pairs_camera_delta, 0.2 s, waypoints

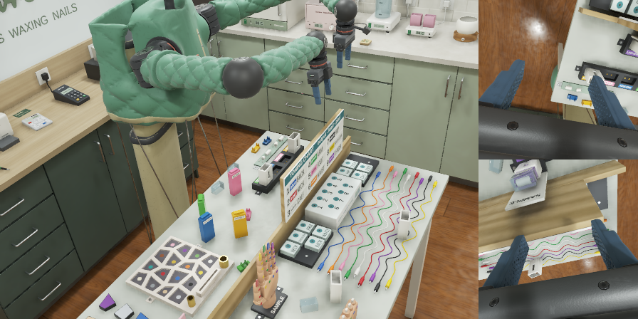R 319 -239 1861, 22 86 47, 57 -50 65, 74. L 427 -402 2001, 9 82 57, -52 52 -67, 75. Base. Camera 1246, -9 -82 -57

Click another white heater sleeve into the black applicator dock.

R: position x=+21 y=+31 z=-26 rotation rx=+1.4 ry=+5.2 rz=+4.6 grip=-23 | L: position x=-1 y=+0 z=-1 | base forward=+0 left=+0 turn_left=+0.0
